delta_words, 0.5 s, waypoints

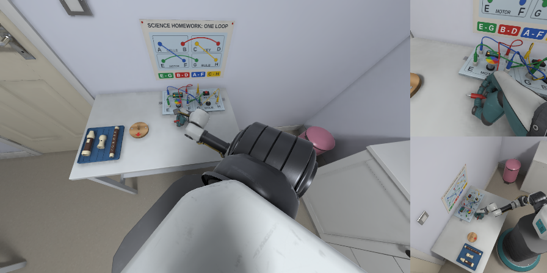R -115 643 460, -52 85 -6, -11 0 99, 2, tips 17 33 106, 19 56 107, 6 44 72, -10 41 64, -21 39 58. Base. Head -52 57. Camera 639, 6 87 50, 100 -7 0

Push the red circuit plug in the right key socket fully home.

R right 4 up 26 away 8 tipaway 5 ccw 2 tipright 5 close 2t500508497i501493498m500500494r499500495l501500496 B500500500 E501500
